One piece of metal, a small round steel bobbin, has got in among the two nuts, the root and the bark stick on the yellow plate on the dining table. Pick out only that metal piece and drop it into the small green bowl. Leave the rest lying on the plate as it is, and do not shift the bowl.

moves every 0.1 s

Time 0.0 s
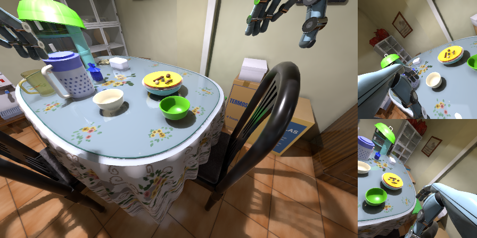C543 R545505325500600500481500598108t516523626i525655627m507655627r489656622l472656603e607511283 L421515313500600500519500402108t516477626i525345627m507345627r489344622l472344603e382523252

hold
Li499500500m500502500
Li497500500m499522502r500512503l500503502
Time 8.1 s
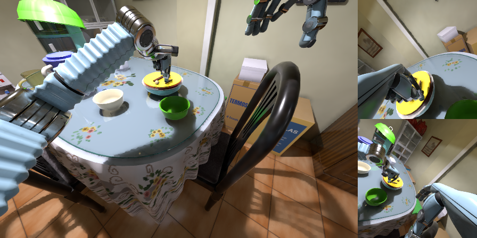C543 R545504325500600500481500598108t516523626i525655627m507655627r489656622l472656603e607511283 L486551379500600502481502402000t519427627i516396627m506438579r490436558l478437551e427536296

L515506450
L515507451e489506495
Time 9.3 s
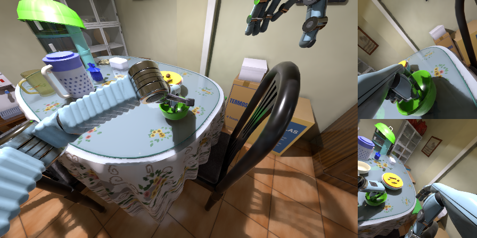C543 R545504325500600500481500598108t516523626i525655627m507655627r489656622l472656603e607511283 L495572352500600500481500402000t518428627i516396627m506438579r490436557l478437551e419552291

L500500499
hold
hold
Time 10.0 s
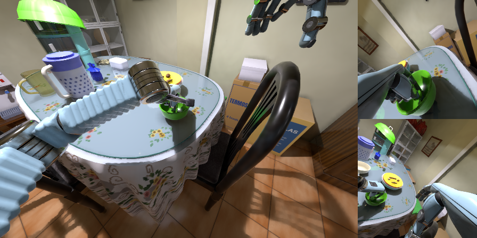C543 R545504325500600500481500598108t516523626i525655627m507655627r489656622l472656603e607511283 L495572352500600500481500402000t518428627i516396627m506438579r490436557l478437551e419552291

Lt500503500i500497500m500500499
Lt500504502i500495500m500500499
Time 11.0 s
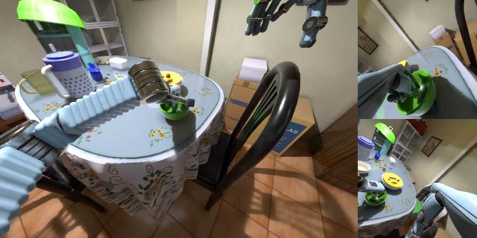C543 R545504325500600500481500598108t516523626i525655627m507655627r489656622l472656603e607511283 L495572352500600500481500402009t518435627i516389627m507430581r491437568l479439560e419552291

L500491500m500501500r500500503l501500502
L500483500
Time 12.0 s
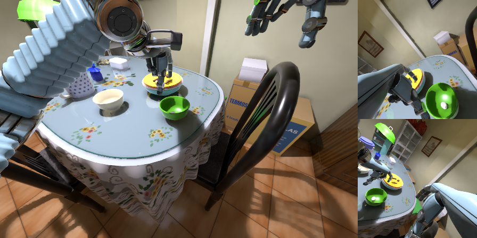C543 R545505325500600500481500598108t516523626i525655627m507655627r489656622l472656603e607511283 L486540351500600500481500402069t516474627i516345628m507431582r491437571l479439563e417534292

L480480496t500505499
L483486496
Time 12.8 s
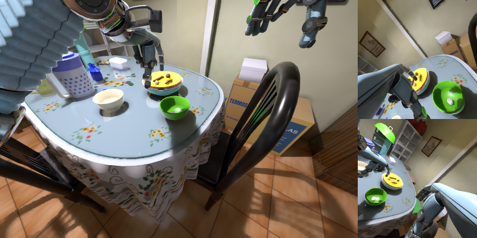C543 R545505325500600500481500598108t516523626i525655627m507655627r489656622l472656603e607511283 L480535349500600500481500402073t516477627i516345627m507431582r491437571l479439563e413531290

hold
hold
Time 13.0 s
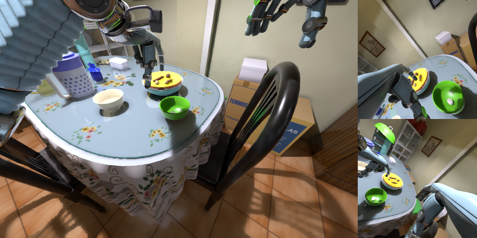C543 R545505325500600500481500598108t516523626i525655627m507655627r489656622l472656603e607511283 L480535349500600500481500402073t516477627i516345627m507431582r491437571l479439563e413531290

hold
hold
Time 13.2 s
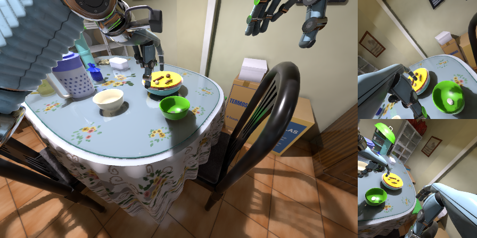C543 R545505325500600500481500598108t516523626i525655627m507655627r489656622l472656603e607511283 L480535349500600500481500402073t516477627i516345627m507431582r491437571l479439563e413531290

done
